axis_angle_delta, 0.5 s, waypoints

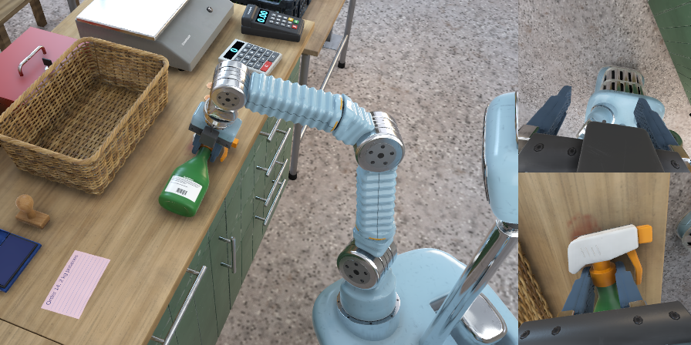R 361 -478 929, 20 -22 -96, -71 64 -29, 32. L 425 202 946, 0 0 -100, 0 -100 0, 94. Camera 593 281 1798, -28 -58 -77, -91 41 2

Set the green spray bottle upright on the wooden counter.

right position: 0.0 0.0 5.0; rotation: -0.99 -0.08 0.12 21.1; gripper: 0.0
left position: 0.0 0.0 0.1; rotation: -0.69 -0.69 -0.20 0.1
